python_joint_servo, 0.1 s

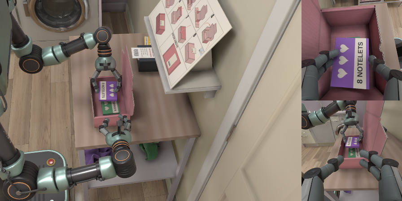R joints 9 24 93 97 -93 11, 459 -154 960, -1 95 -31, 100 1 0, 33, tips 0 -26 146, 12 24 147, -12 24 147. L joints 11 -7 104 28 -111 5, 462 75 881, 0 -54 -84, -99 11 -7, 67, tips 0 44 145, 12 -35 146, -12 -46 146. Torso joints 734. Base. Camera 344 -886 1967, 21 61 -76, 97 -20 10
right.servo_j([0.151, 0.424, 1.622, 1.687, -1.616, 0.193])
right.gripper.move(0.033)
right.move_thumb(0.000, -0.026, 0.146)
right.move_index(0.012, 0.024, 0.147)
right.move_middle(-0.012, 0.024, 0.147)
left.servo_j([0.188, -0.124, 1.808, 0.487, -1.935, 0.086])
left.gripper.move(0.067)
left.move_thumb(0.000, 0.044, 0.145)
left.move_index(0.012, -0.035, 0.146)
left.move_middle(-0.012, -0.046, 0.146)
torso.move(0.734)
base.move(0.000, 0.000, 0.000)

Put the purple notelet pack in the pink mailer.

right.gripper.move(0.032)
right.move_thumb(0.000, -0.025, 0.146)
left.servo_j([0.161, -0.153, 1.711, 0.438, -1.826, 0.020])
left.gripper.move(0.052)
left.move_thumb(0.000, 0.035, 0.145)
left.move_index(0.012, -0.034, 0.146)
left.move_middle(-0.012, -0.035, 0.145)
